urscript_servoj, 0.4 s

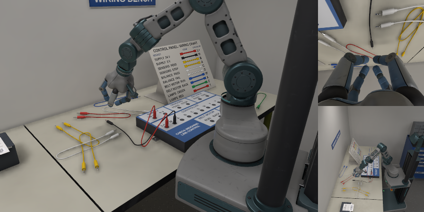R joints 68 -93 21 112 18 20 -14, 592 -39 935, 51 -7 -86, 76 51 41, 22, tips 0 -21 157, 21 0 158, 0 20 157, -20 0 157. Torso joints 579. Base. Camera -93 601 1317, 53 -75 -41, -82 -58 0
servoj([1.1794, -1.6227, 0.3628, 1.9489, 0.3082, 0.3461, -0.2476])
rq_move(220)
set_thumb([0.000, -0.021, 0.157])
set_index([0.021, 0.000, 0.158])
set_middle([0.000, 0.020, 0.157])
set_ring([-0.020, 0.000, 0.157])
set_torso([0.579])
set_base([0.000, 0.000, 0.0000])

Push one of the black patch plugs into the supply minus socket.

servoj([1.1515, -1.6088, 0.4471, 1.9449, 0.3297, 0.2300, -0.3325])
rq_move(219)
set_middle([0.000, 0.021, 0.157])
set_ring([-0.021, 0.000, 0.157])
set_base([0.000, 0.000, 0.0001])
